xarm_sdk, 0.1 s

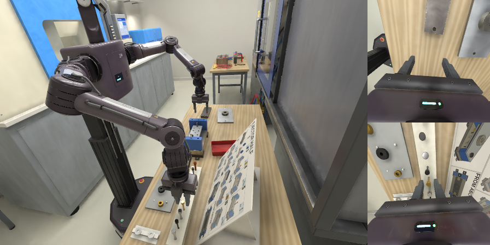R 511 -447 81, -1 0 -100, 100 -9 -1, 26. L 509 262 90, 0 0 -100, 100 -6 0, 72. Base. Camera 644 -829 624, -21 85 -49, 98 18 -10
right.set_servo_cartesian([511.3, -447.3, 81.3, -179.7, -0.2, 84.6])
right.set_gripper_position(202)
left.set_servo_cartesian([509.5, 261.6, 89.8, 180.0, -0.1, 86.5])
left.set_gripper_position(555)
base.move(0.0, 0.0, 0.0)

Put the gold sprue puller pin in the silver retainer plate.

right.set_servo_cartesian([511.1, -447.2, 81.5, -179.7, -0.1, 84.6])
right.set_gripper_position(1)
left.set_servo_cartesian([509.4, 261.7, 89.8, 180.0, -0.1, 86.5])
